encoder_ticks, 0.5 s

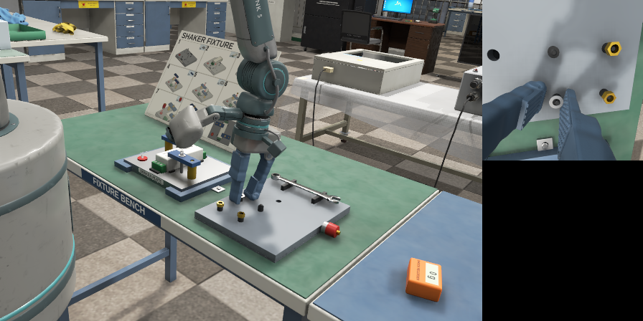R joints 10 54 107 2 26 -86, 501 -80 28, -13 4 -99, -95 26 14, 22. Torso joints 289. Base. Camera -77 -648 450, 66 64 -39, 72 -69 7
2162,2668,3267,2066,2345,1069,22,289,0,0,2048

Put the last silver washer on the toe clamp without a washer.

2162,2666,3269,2067,2346,1072,14,289,0,0,2048
